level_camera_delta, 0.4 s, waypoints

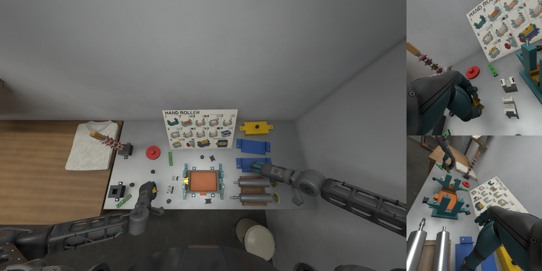R 295 720 65, 0 100 1, -85 0 53, 96, tips 15 -12 123, 21 106 124, 4 106 125, -13 107 122. L -267 808 -10, 1 100 0, 31 0 -95, 19, tips 16 -30 124, 21 -67 125, 4 -62 125, -13 -63 121. Base. Head 0 69. Camera 1723, 0 93 36, 100 0 0

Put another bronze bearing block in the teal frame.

R500500500t500500500i500500500r500500500 L579437529500559500485t500487496i499508498m500502499r500502500 B500500500
